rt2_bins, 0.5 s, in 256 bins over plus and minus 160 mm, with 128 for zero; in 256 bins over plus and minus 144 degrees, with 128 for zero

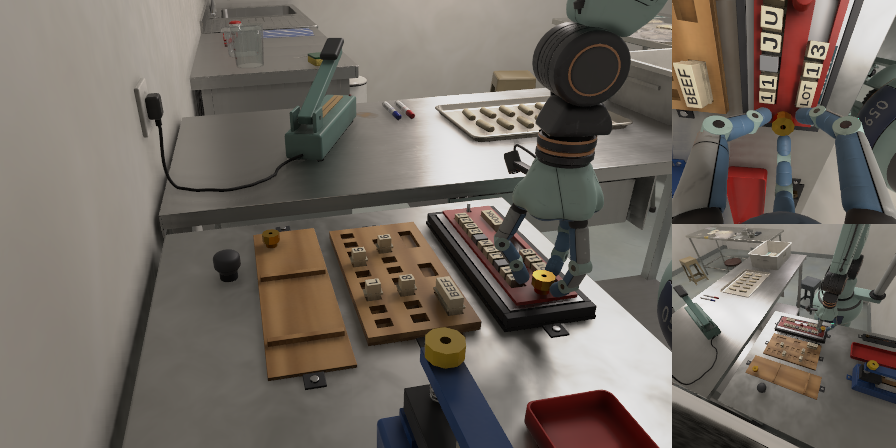R 273 -12 51, -1 1 -100, -96 29 1, 33, tips 0 -25 146, 21 12 146, -21 12 147. Base. Camera 560 527 420, -6 -89 -46, -100 8 -3

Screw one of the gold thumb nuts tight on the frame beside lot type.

0 129 128 127 128 128 127 212 128 131 128 125 127 128 131 127 128 128 128 128
